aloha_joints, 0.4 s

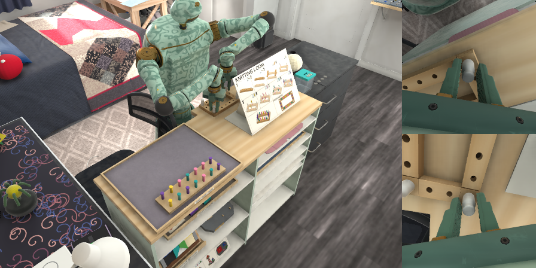R joints 85 26 -74 117 126 -130 -161, 420 -72 43, 0 1 -100, 90 44 1, 24. L joints 126 29 -117 139 115 -77 90, 330 109 43, 0 0 -100, 59 81 0, 24. Torso joints 236. Base. Camera 1347 -1003 1050, -55 50 -67, 68 73 -2
[2.202, 0.505, -2.037, 2.419, 2.009, -1.347, 1.570, 0.22, 1.483, 0.453, -1.299, 2.047, 2.197, -2.266, -2.817, 0.22, 0.236, 0.000, 0.000, 0.000]

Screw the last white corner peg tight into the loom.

[2.185, 0.513, -2.021, 2.416, 2.014, -1.364, 1.473, 0.06, 1.495, 0.454, -1.313, 2.045, 2.194, -2.248, -2.724, 0.06, 0.236, 0.000, 0.000, 0.000]
